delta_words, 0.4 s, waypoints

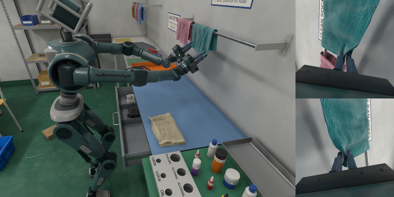R 336 299 1004, 80 -57 18, -56 -82 -12, 15. L 296 289 1191, 80 -57 19, 56 82 12, 11. Base. Camera 1472, 0 52 86, 100 0 0

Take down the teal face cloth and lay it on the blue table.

R right 0 close 8 L right 0 close 5 B500500500
